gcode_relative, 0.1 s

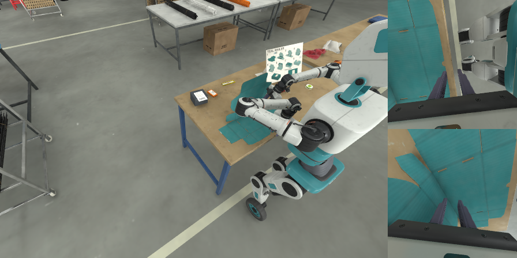R 468 -48 865, 21 37 -91, -87 49 -1, 34. L 247 28 841, 0 0 -100, -100 0 0, 34. Base. Camera -32 857 1721, 53 -33 -78, -53 -84 -1

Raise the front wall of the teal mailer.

T1 G91 G1 X-0.2 Y3.7 Z-18.0
T2 G91 G1 X0.8 Y0.8 Z-8.1 A0.1 B-0.1 C0.0 S0.0
